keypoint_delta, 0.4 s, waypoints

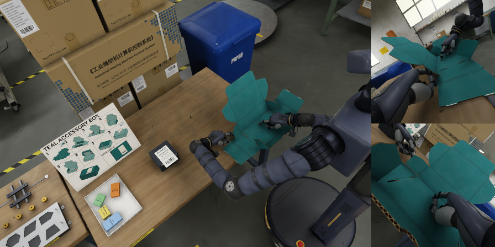R 307 1256 874, -24 96 15, -79 -29 54, 0, tips 33 78 94, 29 109 121, 6 40 64, -10 38 59, -22 38 54. L 46 1236 785, 40 90 16, -59 38 -72, 0, tips 32 -78 95, 29 -110 121, 6 -40 64, -10 -37 58, -22 -37 54. Base. Camera 2047, -11 79 60, 99 14 0

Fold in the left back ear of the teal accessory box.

R499509501510501495509503496t500500500i499479505m500500500r500500500l500500500 L563476487473505519474506519t500500500i501500500m500500500r500500500l500500500
